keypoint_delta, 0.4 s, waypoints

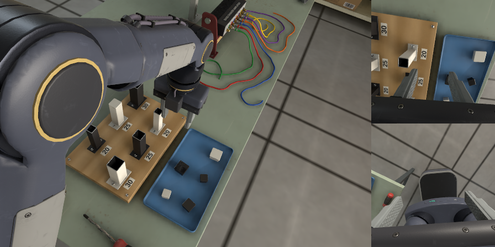R 151 267 -196, 0 100 0, 9 0 -100, 110. L 38 502 371, 0 100 0, 90 0 -43, 54. Camera 626, 10 81 57, 99 -12 0

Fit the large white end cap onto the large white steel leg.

R500500500500500500500500500 L609562467502499502500500497
